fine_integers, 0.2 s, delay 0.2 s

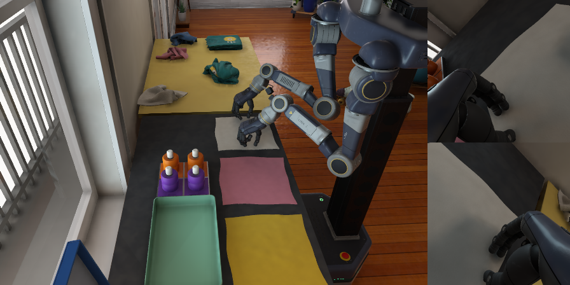R 394 -213 15, 1 0 -100, 99 15 1, 24, tips 14 16 124, 23 54 124, 6 56 124, -10 41 64, -21 39 58. L 396 -9 16, 3 0 -100, -99 15 -3, 27, tips 15 -13 124, 23 -55 125, 7 -55 126, -10 -40 66, -21 -39 60. Base. Camera 591 1098 848, -4 -80 -60, -100 5 0
39366,-21274,1512,20425,23755,153,2406,1411,1603,12419,2312,5407,12397,649,5613,12388,-1015,4055,6436,-2103,3950,5804,39561,-875,1599,-20423,23644,-321,2675,1519,-1328,12438,2349,-5538,12547,664,-5467,12642,-976,-4044,6622,-2100,-3879,5969,0,0,0

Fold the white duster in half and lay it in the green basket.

39531,-21231,1165,20401,23741,264,520,1527,2015,12417,2373,5283,12535,646,5159,12538,-1009,4040,6615,-2084,3917,5961,39439,-878,1206,-20425,23670,-266,1977,1498,-1739,12424,2354,-4842,12507,657,-5323,12522,-979,-4048,6629,-2118,-3919,5942,-1,3,1
